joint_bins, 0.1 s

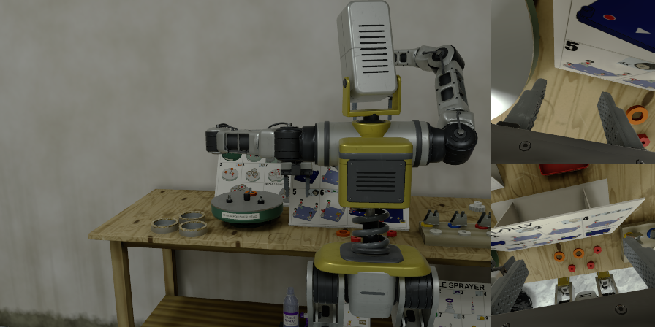R joints 137 5 -125 64 -37 90 -136, 478 -42 382, 1 0 -100, 0 -100 0, 110. L joints 84 59 -89 120 85 -88 61, 376 223 121, 0 -1 -100, -1 -100 1, 60. Torso joints 447. Base. Camera -1278 116 594, 96 17 -21, 17 -99 -3

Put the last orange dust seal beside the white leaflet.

128 128 128 128 128 128 128 255 131 134 130 118 132 125 112 139 128 128 128 128
